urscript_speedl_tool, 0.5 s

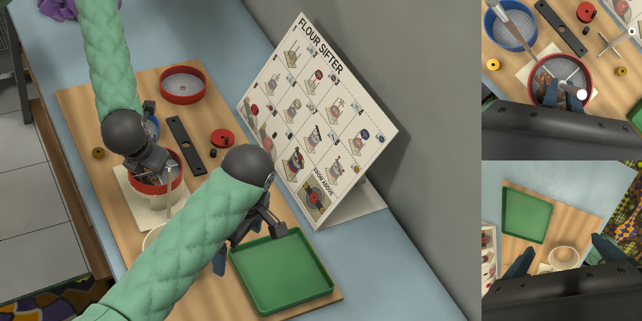R 81 1153 852, -1 100 0, -55 0 -84, 110. L -91 1266 1143, 24 88 40, 86 0 -51, 17. Base. Camera 1369, 6 73 68, 100 -7 0

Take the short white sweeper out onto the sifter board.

speedl(in_tool([0.000, 0.000, 0.000, 0.00, 0.00, 0.00]), a=5) # right
rq_move(0) # right
speedl(in_tool([0.074, 0.001, -0.138, 0.00, 0.00, 0.00]), a=5) # left
rq_move(255) # left
set_base([0.000, 0.000, 0.000])
